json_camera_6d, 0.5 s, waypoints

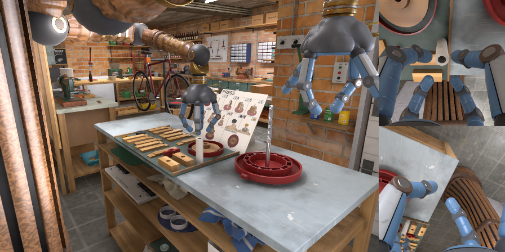R 298 -43 546, 1 96 27, -97 8 -24, 28, tips 0 -24 179, 143 0 160, 0 24 179, -146 0 157. L 41 9 1007, 1 96 27, 99 3 -15, 52, tips 0 36 179, 36 0 179, 0 -36 179, -35 0 179. Base. Camera 439, -2 -96 -27
{"right": {"position": [0.298, -0.043, 0.546], "rotation": [0.251, 0.258, -0.933, -0.968, 0.081, -0.238], "gripper": 0.028, "thumb": [0.000, -0.024, 0.179], "index": [0.143, 0.000, 0.160], "middle": [0.000, 0.024, 0.179], "ring": [-0.146, 0.000, 0.157]}, "left": {"position": [0.041, 0.009, 1.007], "rotation": [0.149, -0.267, 0.952, 0.989, 0.027, -0.147], "gripper": 0.052, "thumb": [0.000, 0.036, 0.179], "index": [0.036, 0.000, 0.179], "middle": [0.000, -0.036, 0.179], "ring": [-0.035, 0.000, 0.179]}, "base": [0.000, 0.000, 0.000]}

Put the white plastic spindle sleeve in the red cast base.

{"right": {"position": [0.298, -0.043, 0.546], "rotation": [0.251, 0.258, -0.933, -0.968, 0.081, -0.238], "gripper": 0.028, "thumb": [0.000, -0.024, 0.178], "index": [0.147, 0.000, 0.156], "middle": [0.000, 0.024, 0.179], "ring": [-0.147, 0.000, 0.157]}, "left": {"position": [0.042, 0.059, 1.022], "rotation": [0.140, -0.267, 0.954, 0.990, 0.019, -0.140], "gripper": 0.052, "thumb": [0.000, 0.035, 0.179], "index": [0.036, 0.000, 0.179], "middle": [0.000, -0.036, 0.179], "ring": [-0.036, 0.000, 0.179]}, "base": [0.000, 0.000, 0.000]}
